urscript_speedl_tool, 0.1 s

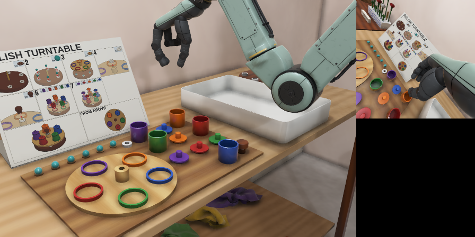R -17 212 937, 1 100 0, -90 1 43, 29, tips 20 31 149, 30 79 150, 8 81 150, -14 48 80. Base. Camera 1245, 0 38 92, 100 1 0

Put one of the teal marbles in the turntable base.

speedl(in_tool([0.193, 0.115, 0.059, -0.02, -0.01, -0.18]), a=5)
rq_move(197)
set_thumb([0.000, 0.000, 0.000])
set_index([0.000, -0.011, 0.000])
set_middle([0.000, 0.027, 0.000])
set_ring([0.000, 0.000, 0.000])
set_base([0.000, 0.000, 0.00])
